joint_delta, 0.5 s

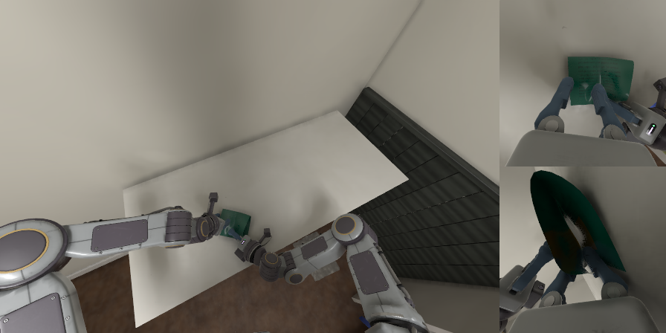R joints 65 19 46 114 -50 49 -34, 323 46 938, 65 64 -42, -30 -29 -91, 1. L joints 111 27 53 122 41 16 145, 367 81 983, 32 -27 -91, -54 -84 6, 28. Torso joints 576. Base. Head -6 60. Camera 226 -7 1602, 49 -5 -87, -10 -99 0

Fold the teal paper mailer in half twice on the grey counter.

R499500500498504500504499 L493240548178670145611500 B500500500 E499500
